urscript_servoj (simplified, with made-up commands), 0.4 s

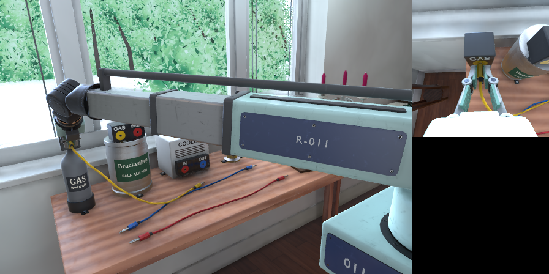R joints 59 94 133 157 -28 -54 39, 440 -805 1032, 1 -74 -67, -100 -1 0, 13. Torso joints 639. Base. Camera 502 115 1269, -49 -82 -29, -85 52 -5
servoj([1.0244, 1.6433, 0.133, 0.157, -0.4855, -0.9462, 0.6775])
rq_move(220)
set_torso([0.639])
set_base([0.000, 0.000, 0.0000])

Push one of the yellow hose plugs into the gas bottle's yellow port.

servoj([1.0350, 1.6341, 0.138, 0.163, -0.4992, -0.9138, 0.6839])
rq_move(255)
set_base([0.000, 0.000, 0.0006])
